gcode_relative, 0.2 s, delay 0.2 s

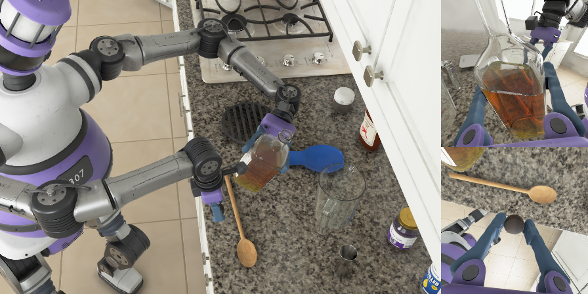R 546 131 1035, 11 13 -98, 71 -70 -2, 34. L 565 309 1078, 30 -95 -8, -88 -31 36, 98. Camera 1017 -504 2171, -39 53 -75, 79 61 2

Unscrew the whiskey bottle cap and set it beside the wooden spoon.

T1 G91 G1 X4.0 Y0.7 Z-25.6 A0.0 B0.0 C0.0 S24.6
T2 G91 G1 X15.6 Y7.6 Z0.2 A-3.0 B4.9 C0.1 S88.4
